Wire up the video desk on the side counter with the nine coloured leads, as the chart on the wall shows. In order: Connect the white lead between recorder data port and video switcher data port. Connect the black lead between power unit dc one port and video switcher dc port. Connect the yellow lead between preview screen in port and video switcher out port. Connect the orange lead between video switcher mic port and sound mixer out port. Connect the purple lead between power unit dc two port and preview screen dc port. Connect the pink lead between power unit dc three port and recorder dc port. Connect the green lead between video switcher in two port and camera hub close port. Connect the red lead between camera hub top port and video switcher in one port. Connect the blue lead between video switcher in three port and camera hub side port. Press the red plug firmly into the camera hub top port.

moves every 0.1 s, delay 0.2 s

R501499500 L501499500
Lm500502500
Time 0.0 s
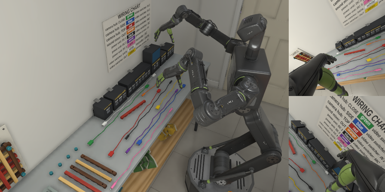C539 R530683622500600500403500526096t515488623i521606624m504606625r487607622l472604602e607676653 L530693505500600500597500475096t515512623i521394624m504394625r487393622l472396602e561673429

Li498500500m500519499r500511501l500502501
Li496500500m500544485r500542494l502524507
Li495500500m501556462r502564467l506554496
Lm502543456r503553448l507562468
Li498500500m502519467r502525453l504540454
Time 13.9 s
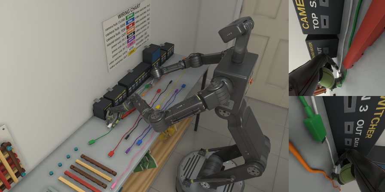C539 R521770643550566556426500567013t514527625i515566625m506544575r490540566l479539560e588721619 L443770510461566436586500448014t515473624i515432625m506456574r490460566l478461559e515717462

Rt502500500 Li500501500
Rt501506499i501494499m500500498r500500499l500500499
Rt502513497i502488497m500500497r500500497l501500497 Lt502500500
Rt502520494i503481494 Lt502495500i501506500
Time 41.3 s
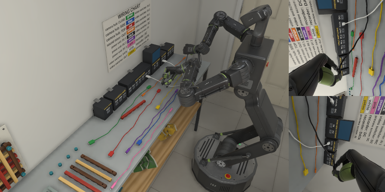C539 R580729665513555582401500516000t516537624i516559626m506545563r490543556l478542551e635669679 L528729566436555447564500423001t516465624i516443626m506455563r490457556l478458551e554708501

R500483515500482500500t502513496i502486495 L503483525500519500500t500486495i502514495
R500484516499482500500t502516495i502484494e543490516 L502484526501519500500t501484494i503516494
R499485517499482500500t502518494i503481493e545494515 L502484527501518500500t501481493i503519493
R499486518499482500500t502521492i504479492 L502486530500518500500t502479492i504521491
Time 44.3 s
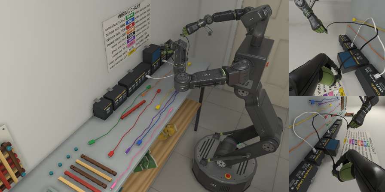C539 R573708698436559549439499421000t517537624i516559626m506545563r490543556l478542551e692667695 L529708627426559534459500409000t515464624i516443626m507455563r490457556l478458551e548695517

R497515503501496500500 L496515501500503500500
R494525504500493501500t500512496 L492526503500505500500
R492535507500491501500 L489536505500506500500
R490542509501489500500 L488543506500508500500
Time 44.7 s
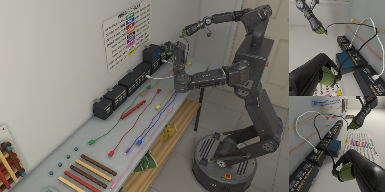C539 R571715700433559545444499417000t517537624i516559626m506545563r490543556l478542551e690673697 L528716628428560536455500411000t515464624i516443626m506455563r490457556l478458551e549698516

R489545508501490500500e480533503 L488546506500508500500
R488544507501492501500e480533500 L487544506501506500500e502509502
R488542507501494501500e480535498 L488543506e503515509
R489540506e481536496 L488540506500501500500t502485495i503515495
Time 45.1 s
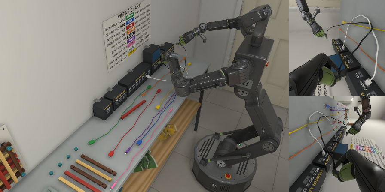C539 R565735703426558535457499410000t517537624i516559626m506545563r490543556l478542551e682689698 L522736631433560544445500416000t515464624i516443626m506455563r490457556l478458551e550704517

R489537505501499500500e482536494 L489538506500501500500t502486495i503514495
R491533505e483531493 L490533505t502488496i502513496
R493526504e486524493 L493526503
R495516502t499512496e491516494 L495516502
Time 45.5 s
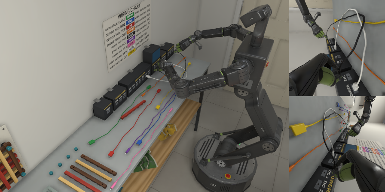C539 R560752707425558533460499409000t517537624i516559626m506545563r490543556l478542551e675703696 L517753635434560545444500417000t515464624i517443626m506455563r490457556l478458551e551711522

R498509500 L498509501
R499502499
hold
hold
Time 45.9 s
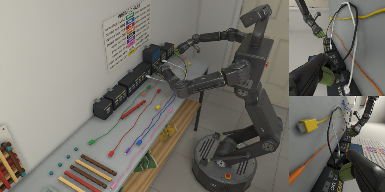C539 R559757708425558533459499409000t516537624i516559626m506545563r490543556l478542551e672708694 L515758636434560545444500417000t515464624i516443626m506455563r490457556l478458551e552713524

L501499498
hold
L501499499
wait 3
R501498499
R501497499 L502498499
hold
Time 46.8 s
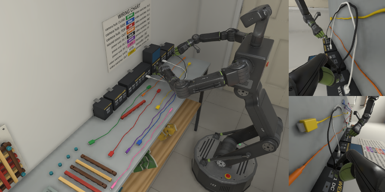C539 R559757708425558533459499409000t516537624i516559626m506545563r490543556l478542551e672708694 L515758636434560545444500417000t515464624i516443626m506455563r490457556l478458551e552713524

hold
hold
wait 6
R499501500t500513496i502485495 L499500500t502487496i503515495
R497503501 L497503501t502486495
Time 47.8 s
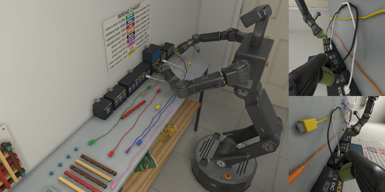C539 R559756708425558533459499409000t516537624i516559626m506545563r490543556l478542551e672708694 L515758636434560545444500417000t515464624i516443626m506455563r490457556l478458551e552713524

R495505502t500514496 L495505502i502515494
R494506502t500514495 L494506502500499500500
R494504502 L495503502
R495500503 L496500502
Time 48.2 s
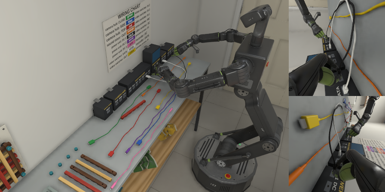C539 R557759709425558533459499409000t515537625i516559626m506545563r490543556l478542551e670709694 L513760637433560545444500417000t515464624i516443626m506455563r490457556l478458551e552713526

R496498501 L497498501
R498497501e494506497 L499499501
R498498500 L499499500
R499499500 L499498500
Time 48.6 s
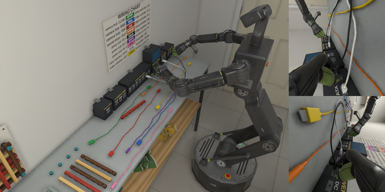C539 R554759710425558533459499409000t515537624i516559626m506545563r490543556l478542551e667711692 L511761638433560544445500417000t515464624i516443626m506455563r490457556l478458551e552713528

R499498500 L498498500
R499498500 Lt501483494i503517494
R498498500 L498499500t501480493i503520492
R497499500t501516494i503482493 L497499500t501477491i504523490
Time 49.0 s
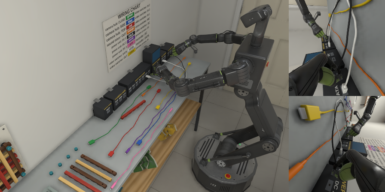C539 R554760711425558533459499409000t515537624i516559626m506545563r490543556l478542551e666712692 L511761638433560544445500417000t516464624i516443626m506455563r490457556l478458551e552713529

R498499501t501519493i504479492 Lt502475490i505525489
Rt501521492i504476490 Lt502473488i505528487
R498499500t501524490i505474488 Lt502472487i505529485
Rt502526488i503472486
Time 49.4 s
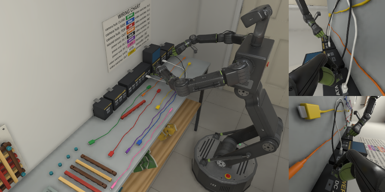C539 R554759711425558533459499409000t516538624i518558626m506545563r490543556l478542551e665712691 L510761638433560544445500417000t516464624i516443626m506455563r490457556l478458551e552714529

Rt502528487i502471485 L498499500
Rt503528487i505471486
Rt503527488
R500499499 L500499499
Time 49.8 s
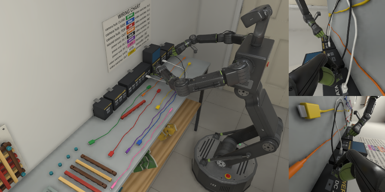C539 R554760711425558533459499409000t515538624i517558626m506545563r490543556l478542551e665712691 L510761638433560544445500417000t516463624i517443626m506455563r490457556l478458551e552714530

hold
hold
hold
R500499499 L501499499
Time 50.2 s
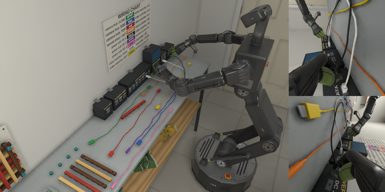C539 R554760711425558533459499409000t515538624i516558626m506545563r490543556l478542551e665712691 L510761638433560544445500417000t516463624i517443626m506455563r490457556l478458551e552714529

hold
hold
hold
Rt503528487
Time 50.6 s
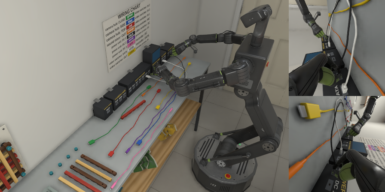C539 R554760711425558533459499409000t515538624i516558626m506545563r490543556l478542551e665712692 L510761638433560544445500417000t516463624i517443626m506455563r490457556l478458551e552714529

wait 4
Rt502516494i503483494 Lt501484494i502517493
Rt500501500i500498500 L499499499t500499500i500502500
R499498500t500498500i500502500 L498498500t500502500i500498500
Rt500496500i499503499 Lt500504500i501496500
Rt500493500i499506499m500500502r500499502l500499501 Lt500507500i500493499m500500502r500501502l500501501
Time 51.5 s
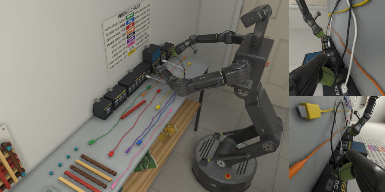C539 R554760711425558533459499409001t516537624i516560627m506545563r490543556l478542551e665712691 L510761638433560544445500417001t516465624i516441627m506455563r490457556l478458551e552714529

Rt500493500i499505499m500499505r500497503l500499504 Lt499507500i499493499m500501505r500501504l500502504
Rt500495500i499503500m500499504r500498506l500499503 Lt499503500i499496499m500501504r500502507l501503504
Rt500498500m500499507r500499504l501499505 Li499500500m500501507l501501505
Ri500499500r500500503l500500503 L502499498m500500504r500501503
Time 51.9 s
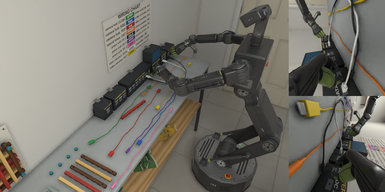C539 R553760711425558533459499409009t515530624i515565625m507544566r490541558l478541553e665712691 L509761639433560544445500417011t516471624i516435625m507456566r490458558l478460553e552714530

R502499498r500500502l500500503 L503499498m500499504r500500502l500500503
R504499497m500500502r500500502l500500502 L505499497m500500502r500500502l500501502
R507499495m500500502r500500502 L508498495m500500502l500500502
R509499493500502501500m500500502r500500502 L510499494m500500502r500500502
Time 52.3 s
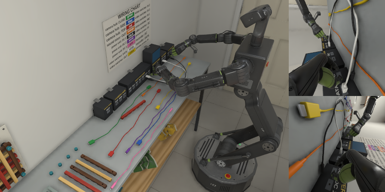C539 R554760711425558533459499409010t515529624i515565626m507543571r490540563l478540557e666712692 L510761638433560544445500417010t515471624i515436626m507456571r490460564l478461558e552713529

R509500492500505501500m500500502r500500502l500500501 L510501494501498502500m500500502r500500502l501500501
R507501493501507501500r500500502 L509501495502497503500e502506494
R504501494501507502500 L507500497502497503500
R502500495501505502500l501499501 L504500498501497502500
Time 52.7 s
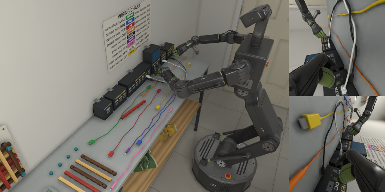C539 R557760709427557537455499411010t515529624i515564626m507543573r490540565l478540558e671712693 L514761636431558544446500416009t515471624i515436626m507456573r490460566l479461559e552714526

hold
R500498499500501500500
hold
hold
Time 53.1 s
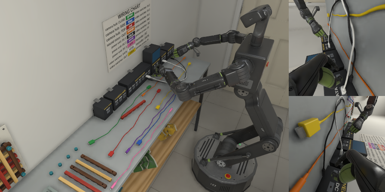C539 R558760708428555542449499414010t515529624i515564626m507543574r490540566l479539560e674711693 L515761636429556542449500414009t515471624i515436626m507457574r490460566l479461559e554718524

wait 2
R502498499500501500500 L504499501500497500500t500502500i500498500
R502498499500503500500 L506498502500492500500
R503497499500505500500 L507498503500487500500
R503497499500506500500 L507497504501483500500
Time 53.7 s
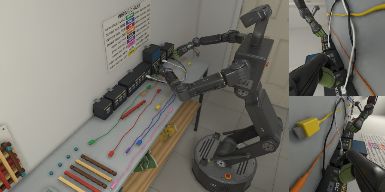C539 R558760708429556543448499415010t515529624i515564626m507543574r490540566l479539560e674711694 L516761637427556540452500412011t515471624i515435626m507456574r490460566l479461559e556723525

R504497500501506499500 L508497504501481500500
R504497500501506499500 L508496504500481500500
R503497499500506500500 L508496504500482501500
R503498499500506500500 L507498503500483501500
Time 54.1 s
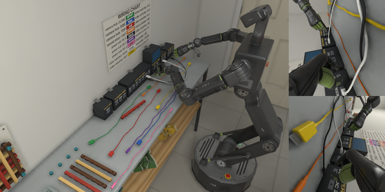C539 R559760708433556549440500420010t515529624i515564626m507543574r490540566l479539560e675705695 L518760638420556521475500403012t515473624i515434626m507456574r490460566l479461559e565735533

R502500501500504500500 L506505501500488500500
R500502503500502500500 L505511498500493500500
R499505503 L503515494
R498505504 L501515492
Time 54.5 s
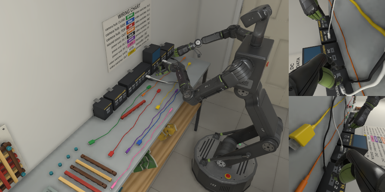C539 R560760709437556554435500424010t515529624i515564626m507543574r490540566l479539560e674702696 L521762639417556503496500400012t515473624i515434626m507456574r490460566l479461559e571741539

R498506502501500500500 L497510489500501501500
R498505501 L493505486
R498504501 L492502485500502500500
R498505502 L492501486500503500500
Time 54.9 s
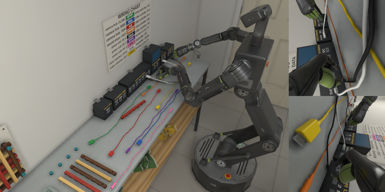C539 R559763711437556554435500424010t515529624i515564626m507543574r490540566l479539560e673706695 L520767635417555502497500400012t515473624i515434626m507456574r490460566l479461559e572743535

R498506501 L492503489501504500500
R498506500 L493505494501504500500
R499505500 L492504498500504500500
R500503500 L490501502500504500500
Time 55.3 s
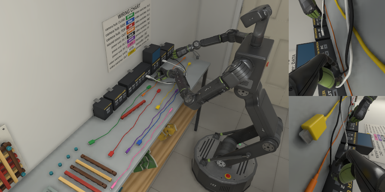C539 R558766713437556554435500424010t515529624i515564626m507543574r490540566l479539560e672711693 L516769630417555507493501400012t515473624i515434626m507456574r490460566l479461559e570742530

R500502499 L489500503500505500500
R500501498 L489500503500505500500
R500502498 L490499502500504500500
R500502498 L493501501500504500500
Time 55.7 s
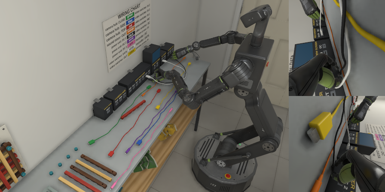C539 R558768713437556554435500424010t515529624i515564626m507543574r490540566l479539560e672713693 L512770632418555512486500401012t515473624i515434626m507456574r490460566l479461559e567738530

R501502499 L496501500
R501501499 L499501499500502500500t500500501
hold
hold
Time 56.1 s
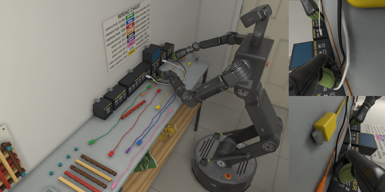C539 R558770713437556554434500424010t515529624i515564626m507543574r490540566l479539560e672714692 L509771633418555515482500402012t515473624i515434626m507456574r490460566l479461559e565736530

R500499499
hold
hold
Lt501500499i499500499
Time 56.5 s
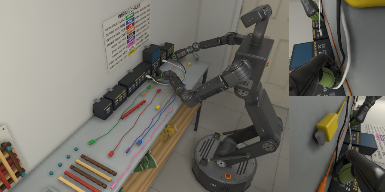C539 R558770713437556554434500424010t515529624i515564626m507543574r490540566l479539560e672714692 L509771633418555516481500402012t514473625i515434626m507456574r490460566l479461559e565736530

hold
hold
Ri500501500
Li500500501
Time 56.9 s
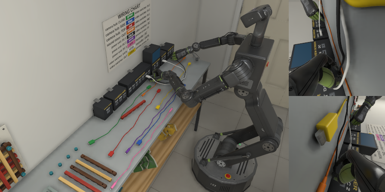C539 R558770713437556554434500424009t515529624i515564625m507543574r490540566l479539560e672714692 L509771633418555516481500402012t514473624i515434625m507456574r490460566l479461559e565736530

Ri499501500 Lt502499500
Rt500503500i500497500 Lt502497500i500502500
Rt500505500i500495500 Lt501496500i501505500
R500499498 Lt501496500i501506500
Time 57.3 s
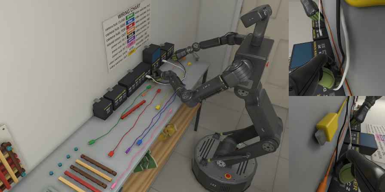C539 R558770713437556554434500424010t515529624i515565625m507543574r490540566l479539560e672714692 L509771633418555516481500402012t514473624i515434626m507456574r490460566l479461559e565736530

Rt500505500i501494500 Lt501496500
Rt500504500i501494500 Lt500496500i500506500
Rt500504500i501493500 Lt500496500i501507499
R501500500t500502500i501495499 Lt500496500i501507500
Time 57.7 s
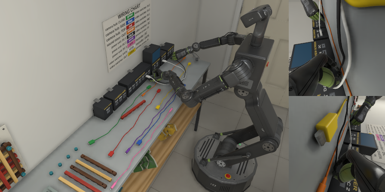C539 R558770713437556554435500424002t515534624i515561626m507543574r490540566l479539560e672714692 L509771633418555516481500402006t515469624i516439626m507456574r490460566l479461559e565736530

Rt501511496i502487495m500501499r500500498l500500499 Lt501500500
Rt502520492i504479491m500500497r500500497l500500497 Lt501492498i502511497m500500499r500500499
Rt503524489i505475488l501500497 Lt502481494i504521492m500500497r500500497l500500498
Rt503523490m500500497r500500497 Lt503473490i506527487
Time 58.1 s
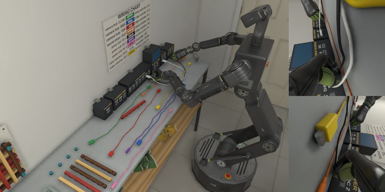C539 R558770713437556554435500424001t515535625i516559626m507543574r490540566l479539559e672715692 L510771633418555516481500402003t515467625i516442627m507456574r490460566l479461559e565736530

Rt503523491i505475489m500500497r500500497l501501498 Li504527487m500500497r500500497l501500497
Rm500500497l500500498 Lm500500497r500500497
Rm500500497r500500497l500500498 Lm500500497r500500497l501499497
Rt503523490m500500497r500500497l500500498 Lm500500497r500500497
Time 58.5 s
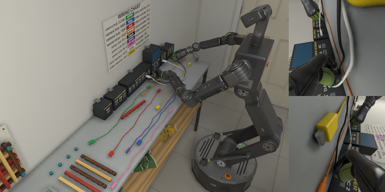C539 R558770713437556554435500424000t515537624i516557626m507544569r490540562l479540556e672715692 L509771633418555516481500402000t515465624i516444626m507456571r490460563l479461557e565736530

hold
Ri505475489m500500497r500501497l500501498 Lt503475490m500500497r500500497l500500498
hold
hold
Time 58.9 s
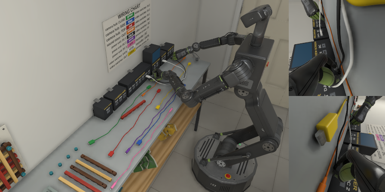C539 R558770713437556554434500424000t515537624i516558626m507544567r490540559l479540554e672715692 L509770633418555516481500402000t515465624i517444626m507456567r491460560l480460554e565736530

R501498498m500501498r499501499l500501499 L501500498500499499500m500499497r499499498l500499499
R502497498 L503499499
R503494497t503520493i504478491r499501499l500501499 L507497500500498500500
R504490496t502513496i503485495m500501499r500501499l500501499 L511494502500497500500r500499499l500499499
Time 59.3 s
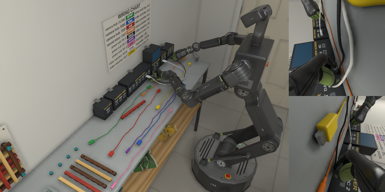C539 R558770713437556554435500424000t515537624i516558626m507544564r490541557l478541552e672714692 L509770633418556516481501402000t515465624i517444626m507456564r490459557l479460552e565736530

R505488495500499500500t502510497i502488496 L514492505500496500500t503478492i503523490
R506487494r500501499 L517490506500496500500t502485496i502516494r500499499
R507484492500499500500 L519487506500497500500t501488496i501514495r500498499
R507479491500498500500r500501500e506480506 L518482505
